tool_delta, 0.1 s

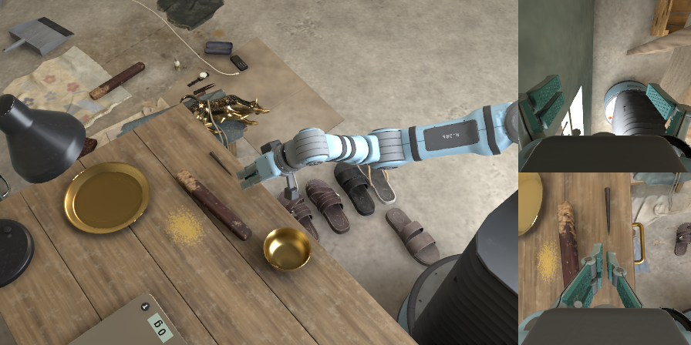R -26 990 702, -56 79 23, 75 36 56, 6. L 445 1030 2, 3 100 -3, -69 4 72, 120. Camera 1796, 0 81 59, 100 0 0

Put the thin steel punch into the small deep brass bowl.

R538498522500493494526 L500501500
